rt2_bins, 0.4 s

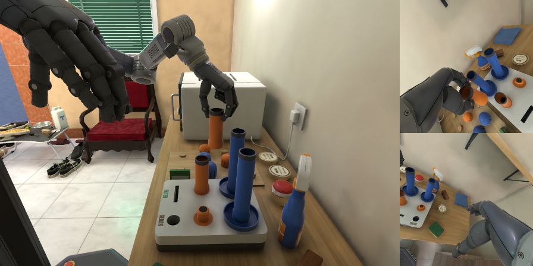R 290 -270 413, 0 0 -100, 90 -44 0, 96, tips 15 -12 123, 21 106 124, 4 106 125, -13 107 122, -28 104 102. L 538 -9 283, 0 0 -100, -85 53 0, 30, tips 15 -23 124, 24 -69 125, 6 -68 125, -10 -42 56, -22 -41 51. Base. Camera 384 -543 488, 18 89 -43, 98 -20 0

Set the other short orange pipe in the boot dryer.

0 128 127 128 128 128 128 0 128 128 128 128 128 128 128 128 128 128 128 128 128 128 128 95 58 122 129 128 122 215 128 128 128 128 128 128 128 128 129 128 128 128 128 128 128 128 128 128
